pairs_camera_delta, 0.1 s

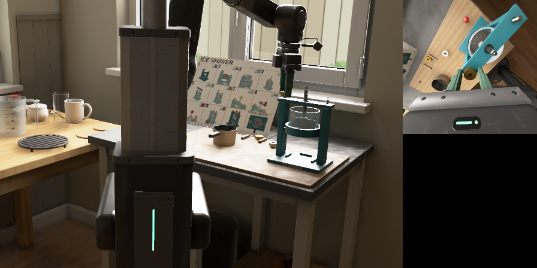R 259 -129 1515, -4 96 26, 15 26 -95, 37. Base. Camera 505, 3 -96 -27

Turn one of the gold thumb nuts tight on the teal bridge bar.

position x=+1 y=+0 z=+0 rotation rx=+0.5 ry=-15.4 rz=-4.2 grip=-37 | base forward=+0 left=+0 turn_left=+0.0
